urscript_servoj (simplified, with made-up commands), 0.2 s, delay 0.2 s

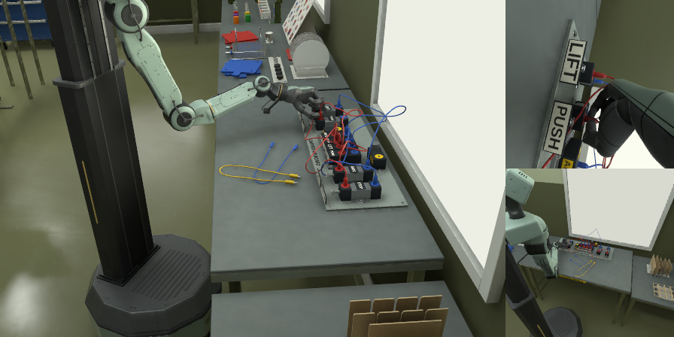R joints -53 13 89 -45 -44 -20, 590 439 64, 84 -25 -48, 34 93 10, 0, tips 20 43 128, 24 68 131, 8 52 81, -13 50 72. Torso joints 635. Base. Camera 1142 -1300 906, -38 77 -51, 91 42 -4
servoj([-0.9279, 0.2330, 1.5542, -0.7832, -0.7595, -0.3563])
rq_move(255)
set_thumb([0.020, 0.043, 0.128])
set_index([0.024, 0.068, 0.131])
set_middle([0.008, 0.052, 0.081])
set_ring([-0.013, 0.050, 0.072])
set_torso([0.635])
set_base([0.000, 0.000, 0.0000])

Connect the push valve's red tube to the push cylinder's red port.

servoj([-0.9293, 0.2331, 1.5560, -0.7813, -0.7610, -0.3578])
rq_move(229)
set_thumb([0.022, 0.035, 0.129])
set_index([0.023, 0.080, 0.130])
set_middle([0.008, 0.052, 0.089])
set_ring([-0.013, 0.049, 0.080])
set_base([0.000, 0.000, -0.0004])
